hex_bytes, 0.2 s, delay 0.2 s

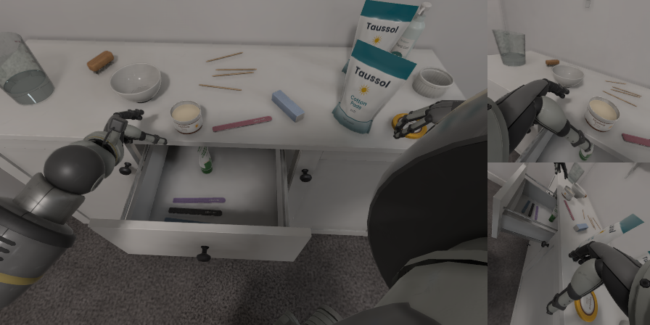R 371 396 320, 0 100 0, -84 0 55, 81, tips 13 -11 103, 18 88 105, 3 90 106, -11 90 102, -23 87 86. L -204 397 365, 56 62 54, 67 4 -74, 81, tips 13 11 103, 20 -89 104, 5 -90 105, -8 -33 56, -18 -32 50. Camera 673, 0 82 57, 100 0 0

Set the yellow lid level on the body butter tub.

5FE8A27F17F680E8920008008008008008008008008008008008008008008008007C77ED8A481587B7EC000800800800800800800800800800800800800800800800
